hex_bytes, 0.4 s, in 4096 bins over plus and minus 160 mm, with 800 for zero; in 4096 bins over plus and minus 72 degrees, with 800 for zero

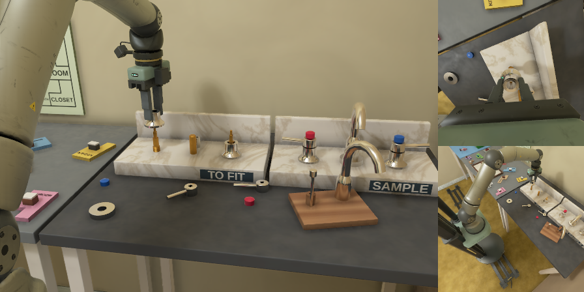R -170 317 969, 0 100 0, 45 0 89, 32. Base. Camera 460, -1 39 92, 100 3 0

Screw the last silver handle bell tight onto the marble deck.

80B7FB8D2800800800CD3800800800
